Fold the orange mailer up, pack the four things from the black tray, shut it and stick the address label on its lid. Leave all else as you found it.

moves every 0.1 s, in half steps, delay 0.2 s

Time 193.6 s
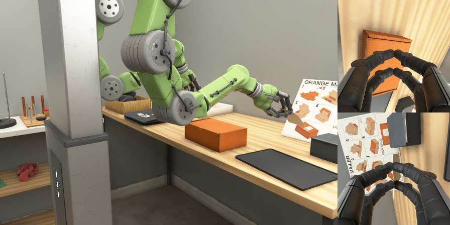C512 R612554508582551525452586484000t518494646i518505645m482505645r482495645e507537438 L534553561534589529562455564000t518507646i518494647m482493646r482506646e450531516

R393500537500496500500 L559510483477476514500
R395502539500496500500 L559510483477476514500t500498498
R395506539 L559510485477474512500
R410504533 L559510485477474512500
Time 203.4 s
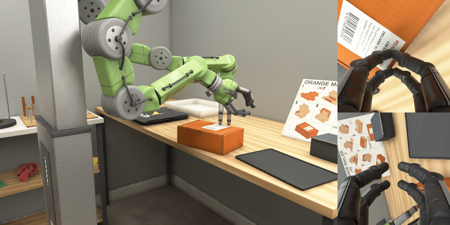C512 R578551504579558520444581486014t518485646i518515646m482514646r482485646e472533442 L566575549494598479521522595000t518503645i518493647m482494646r482504646e495505548

L448486448500480500500
L457494459500484498500t500487492
L479498484500494500500
hold
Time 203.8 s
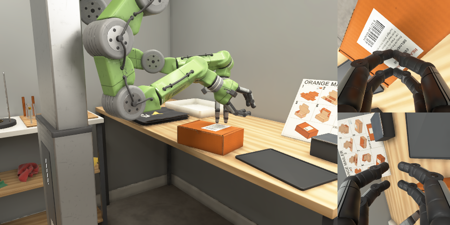C512 R578551504579558520444581486014t518485646i518515646m482514646r482485646e472533442 L560571541497598479512522597000t518503646i518493647m482494646r482504646e487508544

Li500523487m500523487
Lt500493496i500514493m500514493r500486493
Lt500500499i500504498m500505498r500496498
Lt500500499m500504498r500497498
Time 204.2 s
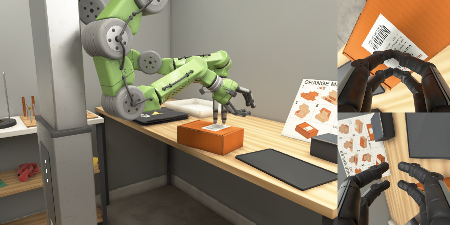C512 R578551504579558520444581486014t518485646i518515646m482514646r482485646e472533442 L559571540497598478510522597000t518504646i518494647m482494646r482504646e484509543

L492496497
R492496501500500498500 L475496486500494498500i500504498
R490494503 L458498473498486498500t500498499m500504498
R490496501 L447502462498482498500
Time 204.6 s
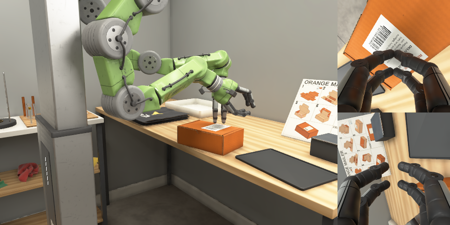C512 R577551504579558520444582486014t518485646i518515646m482514646r482485646e472533442 L558571539497598479510522597000t518507646i518494646m482493646r482506646e484509543

L448506458500482500500r500496498
L467518471
L489526491498496500500
L507526507
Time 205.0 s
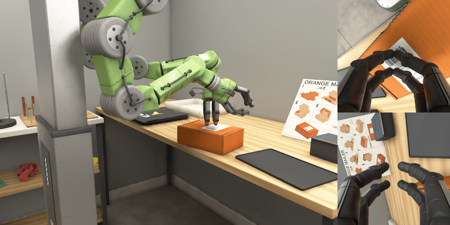C512 R576550504579557520444582486014t518485646i518515646m482514646r482485646e472533441 L548572531501598478498522598000t518507646i518494646m482493646r482506646e471514540

L515520517
L520512522
R498498500 L520506526t500495498i500511495m500512495r500490496
L523506530t500490495i500520489m500521489r500483491
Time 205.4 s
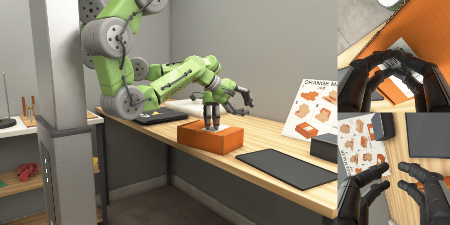C512 R576550504579558520444582486014t518485646i518515646m482514646r482485646e472533441 L550576533501597477497523597000t518505644i518493646m482492646r482504645e472516540

L525506532t500488494i500524487m500524487r500480489
L527506532t500488494m500524487r500480489
L525506530t500488494m500524487
L514506519r500480489
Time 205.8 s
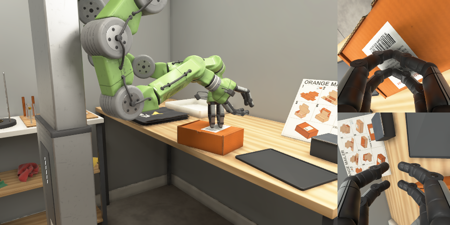C512 R576550504579557520444582486014t518485646i518515646m482514646r482485646e472533441 L556576539501597477498523597000t519503644i518493646m482493646r482503644e478514543

Lt500488494m500525487
hold
L496508502502500502500t500487494i500524487r500479489
hold
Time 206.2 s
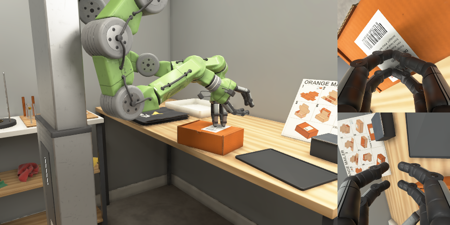C512 R576550504579558520444582486014t518485646i518515646m482514646r482485646e472533441 L559576542502597477497523597000t519503644i518493646m482493646r482503644e482512545

hold
L485508489m500526487
L474508478i500525487
L467508471
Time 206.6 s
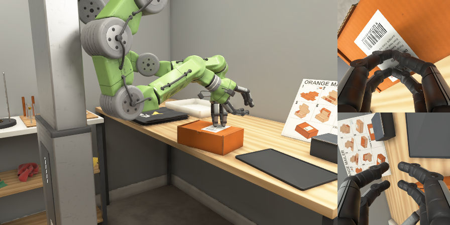C512 R576550504579557520444582486014t518485646i518515646m482514646r482485646e472533441 L559576542501597477497523597000t518503644i518493646m482493646r482502645e482512545

L465508469
L465508469
L467508471
L469508470
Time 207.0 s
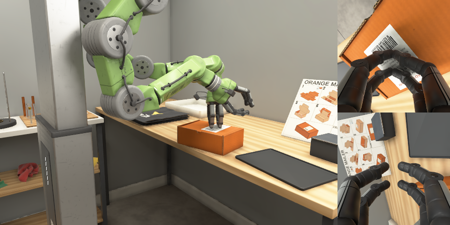C512 R576550504579558520444582486014t518485646i518515646m482514646r482485646e472533441 L553576537502597478497522597000t518503645i518493647m482493647r482503645e477514542

L472508472
L480506482
hold
hold
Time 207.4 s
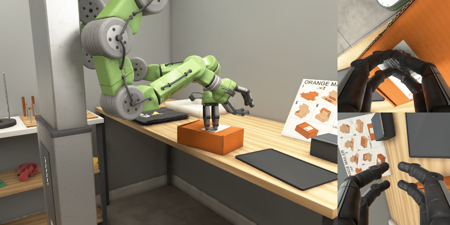C512 R576550504579558520444582486014t518485646i518515646m482514646r482485646e472533441 L548576531502598478497522597000t518503645i518493647m482493647r482503645e471516539

hold
R501492492t500494500i500506500m500507500r500494500 L488468505t500490495i500520489m500521489r500483491
R505486484t500488500i500512500m500512500r500488500 L479434518502500502500t500505500i500503496m500504496r500500498
R505484482t500486500i500515500m500515500r500485500 L465434541504500500500t500519502i500483500m500484500r500520501
R505484482t500490500i500511500 L449456562506500500500t500524501i500476500m500477500r500526501
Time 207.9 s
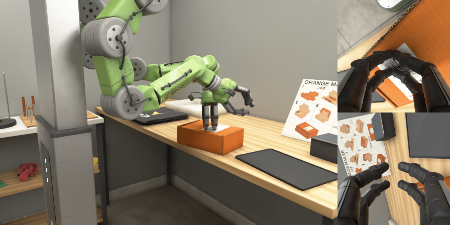C512 R577550504579558520444582486016t518484646i518516646m482516646r482484646e472533441 L547574531501597478497522597000t518504645i518493647m482493647r482503645e470515539

R506482481 L444466573506500502500t500520501m500478501
R506482481 L442470575506500503500
R506484481 L442474575508500501500t500504500r500505500
R506484481 L444474575508502501500
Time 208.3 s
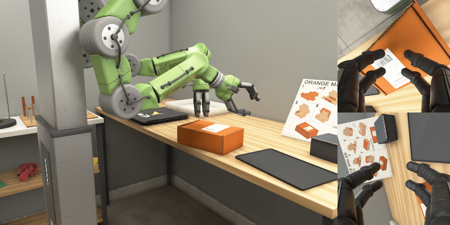C512 R579547499579558520444582486044t518470647i518530647m482530646r482470646e470532442 L538563543502598481497519598036t518527647i518474646m482475647r482525647e462512542

R506484481 L444472573508502503500e471496510
R506484479 L442472573508500503500e473498508
R506482481 L442472573508500501500e475502508
R506484481 L445474569508500501500e479500508
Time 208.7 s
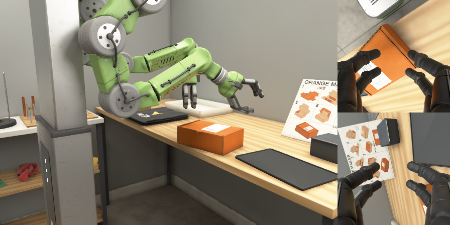C512 R580543496579558520444582486045t518469647i518531647m482530646r482469646e469532443 L526557560501599486497514599045t518530647i518470646m482469647r482530647e454511544

R503492488 L463484543
R500496496 L485494515
hold
hold
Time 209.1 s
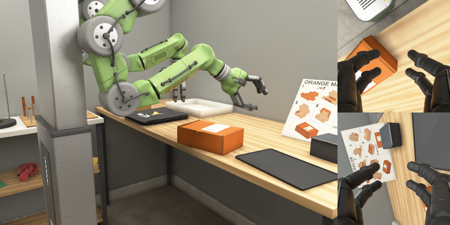C512 R582540492579558520444582486045t518469647i518531647m482530646r482469646e469531445 L516552573501600491497509600045t518530647i518470646m482469647r482530647e450511545

hold
hold
R498498498
R496496496
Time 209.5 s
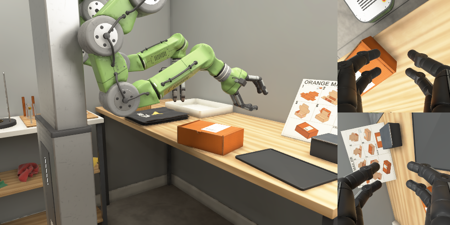C512 R582540492579558520444582486045t518469647i518531647m482530646r482469646e469531445 L516552574500600491497509600045t518530647i518470646m482469647r482530647e450511546

L498498500
hold
R500500498
hold
hold
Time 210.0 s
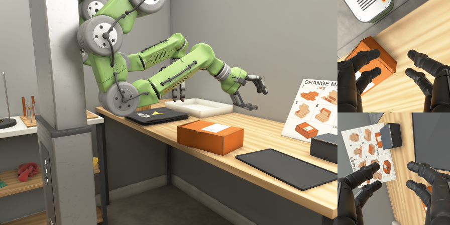C512 R582540492579558520444582486045t518469647i518531647m482530646r482469646e469531445 L516552574500600491497509600045t518530647i518470646m482469647r482530647e450511546

hold
hold
hold
hold
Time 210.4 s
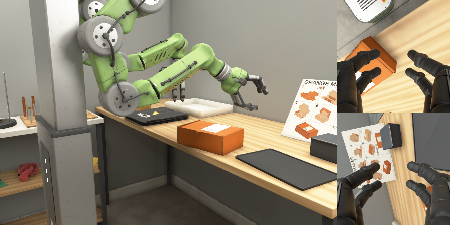C512 R582540492579558520444582486045t518469647i518531647m482530646r482469646e469531445 L516552574500600491497509600045t518530647i518470646m482469647r482530647e450511546

hold
hold
hold
hold
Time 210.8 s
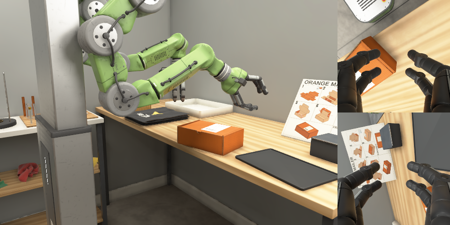C512 R582540492579558520444582486045t518469647i518531647m482530646r482469646e469531445 L516552574500600491497509600045t518530647i518470646m482469647r482530647e450511546

done
